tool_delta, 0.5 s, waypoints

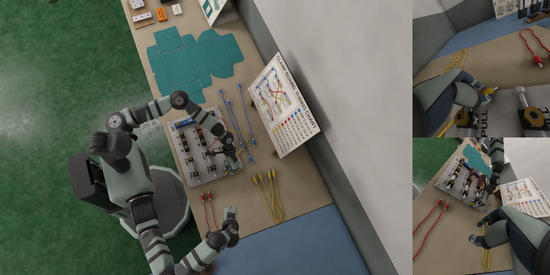R 38 1404 144, 0 100 0, 12 0 99, 13, tips 13 21 105, 13 58 106, 5 37 62, -8 34 55. L 51 1582 383, -31 90 -31, -73 -1 69, 2, tips 14 -28 105, 13 -48 106, 5 -37 54, -8 -36 48. Base. Camera 2408, -4 94 34, 100 4 0

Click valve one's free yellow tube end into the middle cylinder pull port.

R500500500500500500501t500499500i500500500m500500500r500500500 L535509435506476525498t500492498i501509497m500500501r500500501 B500500500
